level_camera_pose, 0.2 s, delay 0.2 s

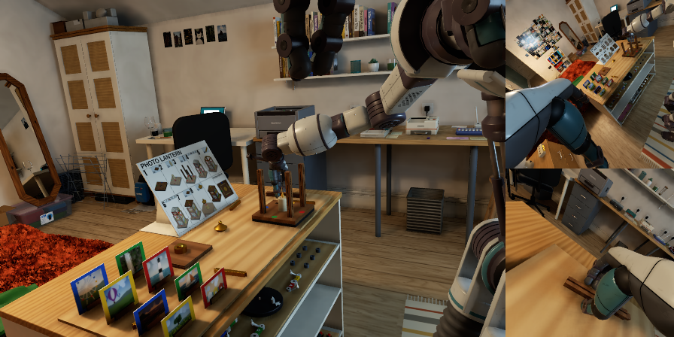R 71 538 1614, 0 100 0, 36 0 93, 32, tips 21 32 153, 33 84 154, 9 84 154. L 95 -4 292, 0 100 0, 59 0 -81, 119, tips 22 14 152, 30 -130 154, 6 -130 154. Base. Camera 568, -2 25 97, 100 8 0
R518635653500600500536500593032t500500500i500500500m500500500 L524499323500600500559500419119t500500500i500500500m500500500 B500500500

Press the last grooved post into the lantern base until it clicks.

R518635653500600500537500593022t501505500i500496500m500495500
